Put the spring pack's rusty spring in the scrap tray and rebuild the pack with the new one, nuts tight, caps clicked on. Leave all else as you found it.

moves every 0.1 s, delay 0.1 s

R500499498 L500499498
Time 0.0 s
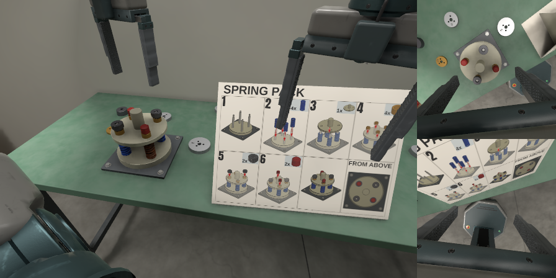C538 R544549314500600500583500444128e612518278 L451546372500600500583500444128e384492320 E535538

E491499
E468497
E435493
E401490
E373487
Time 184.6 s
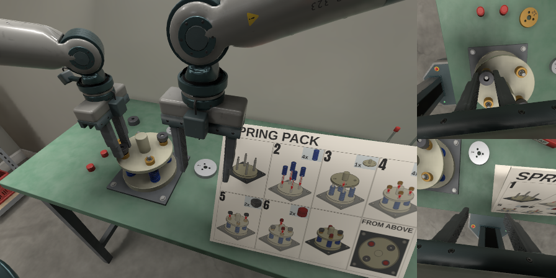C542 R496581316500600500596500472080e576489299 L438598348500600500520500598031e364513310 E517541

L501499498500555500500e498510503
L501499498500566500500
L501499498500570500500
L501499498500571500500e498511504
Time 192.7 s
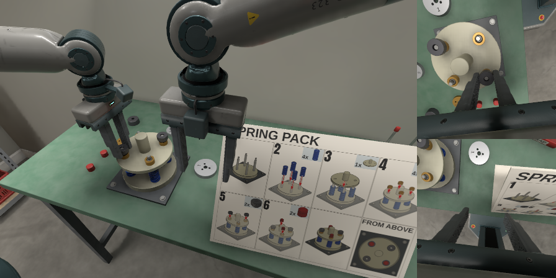C542 R496581316500600500596500472080e576489299 L438599348500600500458500409030e362520311 E517541

L501499498500571500500
L501499498500569500500
L501499498500562500500e499507502
L501499498500553500500
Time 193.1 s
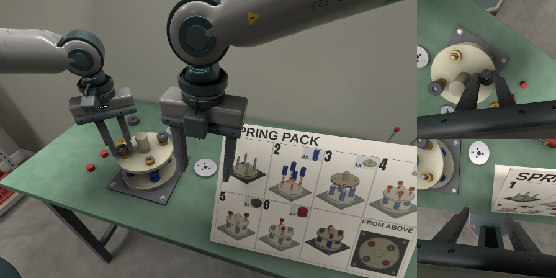C542 R496581316500600500596500472080e576489299 L438599348500600500403500476030e361523312 E517541

L501499498500543500500
L501499499500535500500
L501499499500527500500
L501499499500520500500
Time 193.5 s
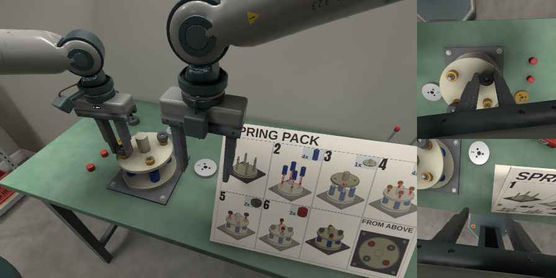C542 R496581316500600500596500472080e576489299 L438599348500600500403500525030e361524312 E517541

L501499499500512500500
hold
L501499499500503500500
hold
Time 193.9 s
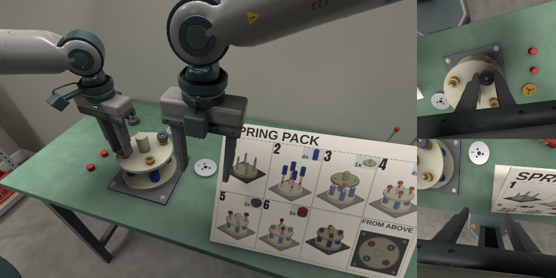C542 R496581316500600500596500472080e576489299 L438599348500600500407500537030e361524312 E517541

hold
hold
L501499499500501500515
L501499499500501500512
hold
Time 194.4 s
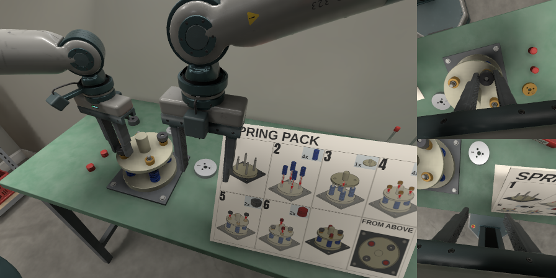C542 R496581316500600500596500472080e576489299 L438599348500600500407500538042e361524312 E517541

hold
L500493498
L500484498
L498471499e499495496
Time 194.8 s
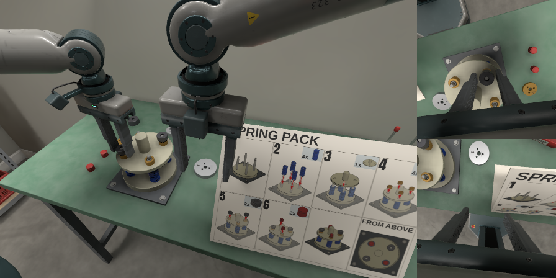C542 R496581316500600500596500472080e576489299 L438598348500600500408500538042e361523312 E517541

L495459500e498493494
L486462502500496500500
L475479505500490500500
L466501507500483500500
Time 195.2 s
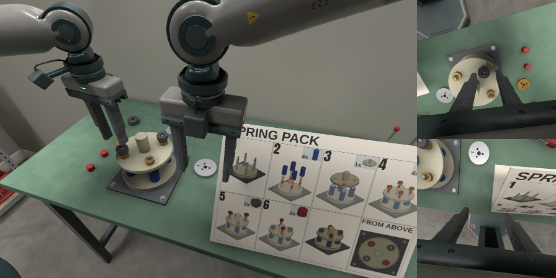C542 R496581316500600500596500472080e576489300 L434586349500600500406500535042e359522309 E517541

L463516508500480500500
L463523509500478501500
L464526508500478501500
L465527508500478501500
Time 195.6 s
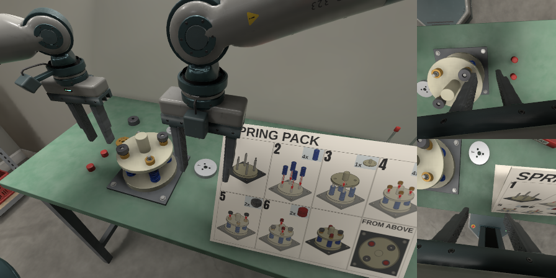C542 R496581316500600500596500472080e576489299 L421593352501600500401501511042e353531303 E517541

L465527507501478501500
L465527507501478501500
L465528507501478501500
L467529507500479500500
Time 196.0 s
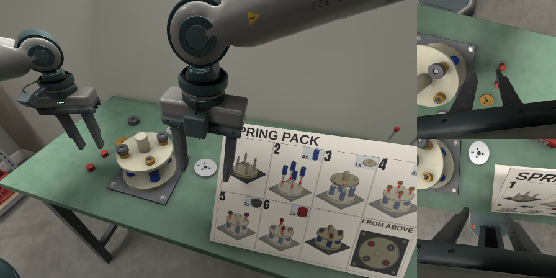C542 R496581316500600500596500472080e576489299 L410602355500600500401500486042e348540297 E517541

L470530507500482500500
L476531505500486500500
L483533504
L490532501
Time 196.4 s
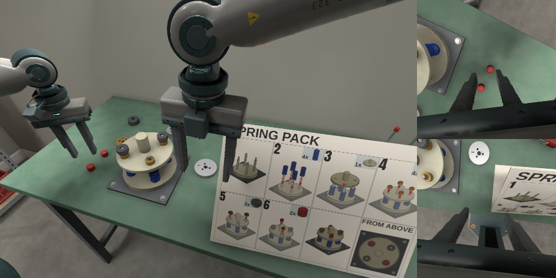C542 R496581316500600500596500472080e576489299 L401613357501600500405501469042e345546293 E517541

L495528500
L498520499501489501500
L500511499501470501500
L500504499501452500500
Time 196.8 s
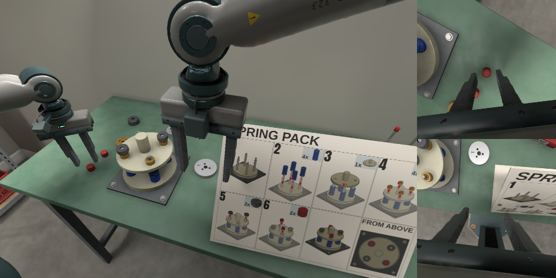C542 R496581316500600500596500472080e576489299 L399621358500600500409500458042e345548292 E517541

L501500499500442500500
L501499499500438500500e500502502
L501498499500437500500
L500499499500437500500
